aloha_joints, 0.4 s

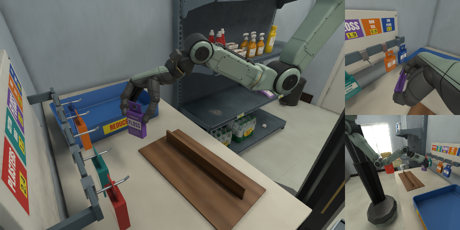R joints -48 22 95 -7 -68 56, 537 537 237, -1 57 -82, 100 6 3, 53, tips 20 19 149, 28 91 150, 5 92 150, -16 86 146. Torso joints 784. Camera 178 892 552, 45 -70 -54, -84 -54 -1
[-0.846, 0.391, 1.660, -0.126, -1.180, 0.981, 0.46, 0.020, 0.019, 0.149, 0.028, 0.091, 0.150, 0.005, 0.092, 0.150, -0.016, 0.086, 0.146, 0.784]

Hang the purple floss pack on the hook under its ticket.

[-1.008, 0.513, 1.455, -0.477, -1.234, 1.443, 0.33, 0.020, 0.029, 0.148, 0.027, 0.085, 0.149, 0.005, 0.088, 0.149, -0.016, 0.086, 0.146, 0.784]
